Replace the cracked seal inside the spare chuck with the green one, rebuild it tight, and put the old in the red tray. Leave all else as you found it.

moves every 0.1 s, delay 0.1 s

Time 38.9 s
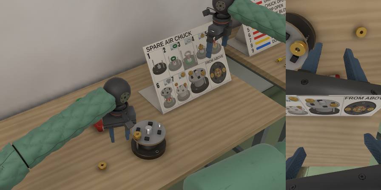C539 R572691552500600500567500574110e674669484 L476721458500600500401500486042e388688370

L527496514500539499500e518509530
L521500511501532500500e515511525
L513503506501521500500e510511517
L506504502500512500500e505508509
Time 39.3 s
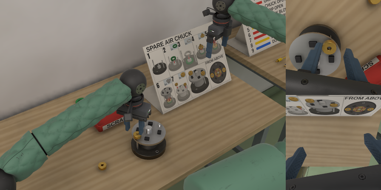C539 R572691552500600500567500574110e673668484 L487720465500600499411500545042e396691383

L501502499500506500500
L500500499
hold
hold
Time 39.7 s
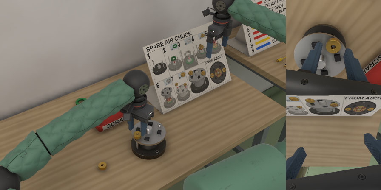C539 R572691552500600500567500574110e673668484 L489721466500600499417500555042e397692384

hold
L500499498
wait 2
L500502498
L501506498
L501508499
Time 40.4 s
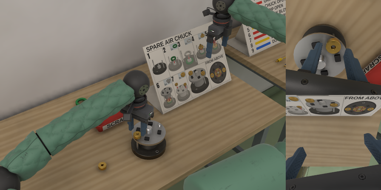C539 R572691552500600500567500574110e673668484 L489722466500600500416500555042e396693384

L500507499
L500505498
L500503498
hold
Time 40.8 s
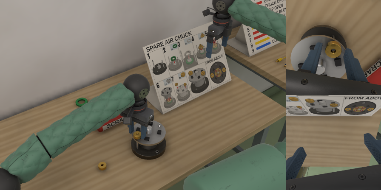C539 R572691552500600500567500574110e673668484 L489726466500600499416500555042e396695384

hold
L500499499500500500477
hold
hold
hold
